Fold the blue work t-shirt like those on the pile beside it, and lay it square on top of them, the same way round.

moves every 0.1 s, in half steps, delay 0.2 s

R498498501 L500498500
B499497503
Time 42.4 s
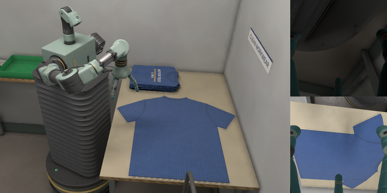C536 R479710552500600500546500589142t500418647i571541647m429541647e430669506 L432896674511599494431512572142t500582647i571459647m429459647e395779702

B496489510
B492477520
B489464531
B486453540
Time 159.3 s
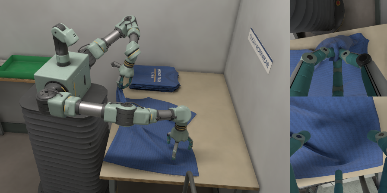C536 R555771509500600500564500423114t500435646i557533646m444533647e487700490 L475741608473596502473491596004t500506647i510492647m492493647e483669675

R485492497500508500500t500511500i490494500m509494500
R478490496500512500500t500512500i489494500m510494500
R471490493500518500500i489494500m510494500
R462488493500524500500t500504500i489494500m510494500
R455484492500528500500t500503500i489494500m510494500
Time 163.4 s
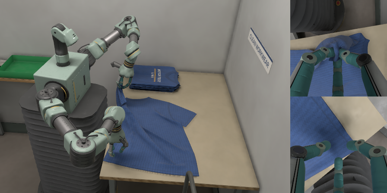C536 R474768500500600500401500489035t500474646i522513646m478512646e450701435 L475741608473596502473491596004t500506647i510492647m492493647e483669675

R474506498500520500500
R479504500500514500500
R487502500500508500500
hold
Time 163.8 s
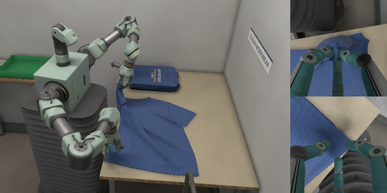C536 R469770499500600500400500504035t500474646i522513646m478512646e448704433 L475741608473596502473491596004t500506647i510492647m492493647e483669675

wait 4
R500498500
R501498502
hold
hold
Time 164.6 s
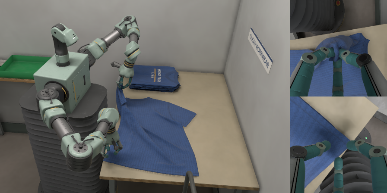C536 R468770499500600500400500506035t500474646i522513646m478512646e447705433 L475741608473596502473491596004t500506647i510492647m492493647e483669675

hold
R498500501500502500500
R496504502500504500500
R495510503500506500500
R491514505500508500500
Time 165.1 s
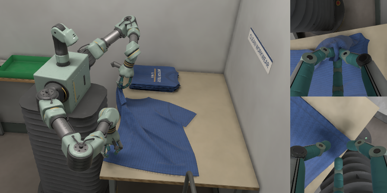C536 R468770499500600500400500506035t500474646i522513646m478512646e447705433 L475741608473596502473491596004t500506647i510492647m492493647e483669675

R489516506500510500500
R490518507499510498500
R490518507499510498500
R490518507500510500500
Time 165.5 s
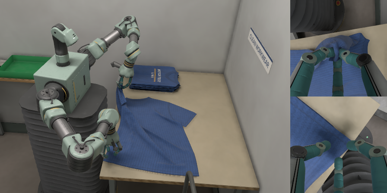C536 R468773500500600500401500510035t500474646i522513646m478512646e448707433 L475741608473596502473491596004t500506647i510492647m492493647e483669675

R489518506500512500500
R488518507500512500500
R489518506499510498500
R489518506500510500500
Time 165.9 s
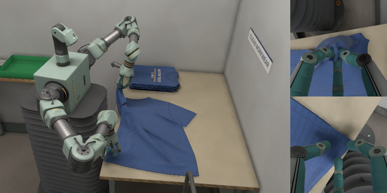C536 R466776501500600500401500516035t500474646i522513646m478512646e448710434 L475741608473596502473491596004t500506647i510492647m492493647e483669675

R491514505500508500500
R493510504500506500500
hold
hold
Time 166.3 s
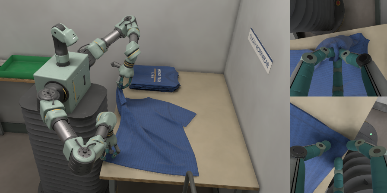C536 R465779502500600500402500522035t500474646i522513646m478512646e448713434 L475741608473596502473491596004t500506647i510492647m492493647e483669675

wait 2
R498500501
R498502501
R498504501
R498504501
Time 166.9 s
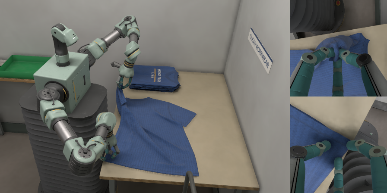C536 R465780502500600500403500523035t500474646i522513646m478512646e449714435 L475741608473596502473491596004t500506647i510492647m492493647e483669675

R497504499
R497504499
R499504498
R500506500
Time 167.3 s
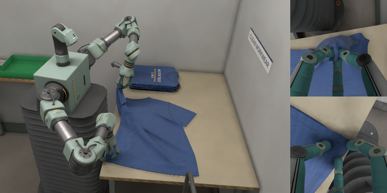C536 R465781503500600500403500523035t500474646i522513646m478512646e449714435 L475741608473596502473491596004t500506647i510492647m492493647e483669675

R498506501
hold
R497504499
Rt500499501m499501501
R497502499
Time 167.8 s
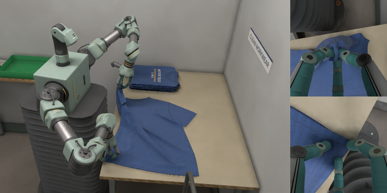C536 R465782502500600500403500523035t500475646i522513646m478513646e448715435 L475741608473596502473491596004t500506647i510492647m492493647e483669675

Rm498501501
Ri500500501
hold
Rt500498501
hold
Rt500504500i496498500m503498500
Rt500505500i495497500m504498500
Rt500506500m504498500
Rt500505500i496497500m504498500
R497502499t500505500i496498500m504498500
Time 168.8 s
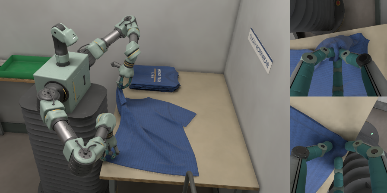C536 R465781502500600500403500523027t500479647i518511647m481511646e448715435 L475741608473596502473491596004t500506647i510492647m492493647e483669675

Rt500505500i496498500m504498500
Rt500505500i496498500m504498500
Rt500505500i496498500m504498500
Rt500505500i496498500m504498500
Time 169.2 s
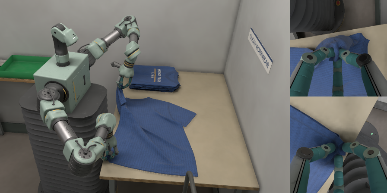C536 R465781502500600500403500523016t500485647i514508646m485509646e448715435 L475741608473596502473491596004t500506647i510492647m492493647e483669675

Rt500505500i496498500m504497500
Rt500505500i496498500m504497500
Rt500505500i496497500m504497500
Rt500500499i496497500m505497500
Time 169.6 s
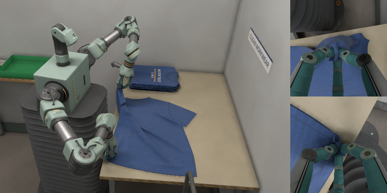C536 R465781502500600500403500523007t500490647i510506647m489507647e448715435 L475741608473596502473491596004t500506647i510492647m492493647e483669675

Rt500500499i495496499m506496499
Rt500507497i493495496m507495496
Rt500518491i481489486m519489486
Rt500527484i471484475m529484476
R498502501t500528481i468481471m531482472
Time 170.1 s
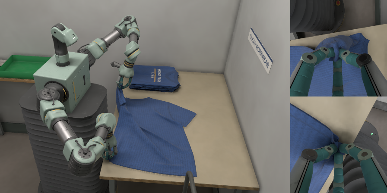C536 R465781502500600500403500523004t500490647i509504648m491505648e448715435 L475741608473596502473491596004t500506647i510492647m492493647e483669675

hold
Ri469481472
R497502499
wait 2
R497504499
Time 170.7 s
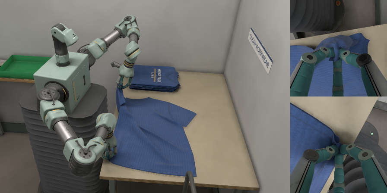C536 R465781502500600500403500523002t500492647i508505647m492506647e449715435 L475741608473596502473491596004t500506647i510492647m492493647e483669675

hold
R497502499
hold
hold
hold
R497504499
hold
R497502499
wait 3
R497500499 L496496500
R497496499501500502500 L496494500
R496490497500500504500 L494492501
R496486497501498506500 L493490504
R494480494501498506500 L491490505501500502500
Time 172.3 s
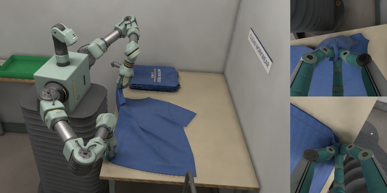C536 R465781502500600500403500523002t500492647i508505647m492506647e448715435 L475740608473596502473491596004t500506647i510492647m492493647e483669675

R494476492502496508500 L489488506
R493476490500496509500 L489488506
R492478489501494511500 L489486506499500503500
R491482487502494512500 L489486506
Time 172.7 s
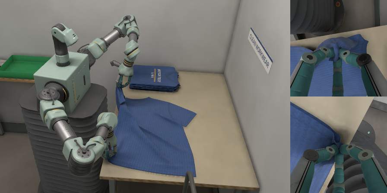C536 R464778501496600501402496522002t500492647i508505647m492506647e448713434 L474739609472596502473490596004t500506647i510492647m492493647e482668676

R490484485503494514500 L488486507499500503500
R486486482501492515500 L488486507
R482486483501492515500 L487486505502500504500
R478486480501492515500 L488484504
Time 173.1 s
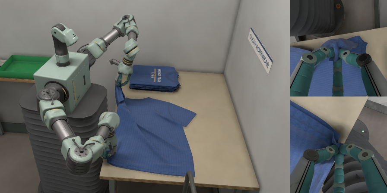C536 R463776499489599501402489518002t500492647i508505647m492506647e446710433 L473737610471596502473490596004t500506647i510492647m492493647e480668677

R477488478504492516500 L489484506
R473488476504492516500 L489486506499500503500
R471490475504492516500 L488486507
R467490472501492515500 L488486507499500503500
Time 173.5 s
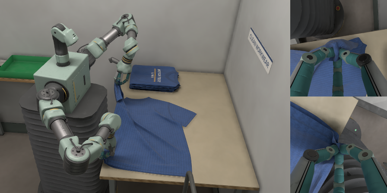C536 R459774496480598502403480514002t500492647i508505647m492506647e444708431 L471735610470595502473489596004t500506647i510492647m492493647e479667677

R467492472501492515500 L489486506
R468494474501494515500 L491488505501500502500
R471496475502494512500 L491490505
R476498481503496510500 L493490504
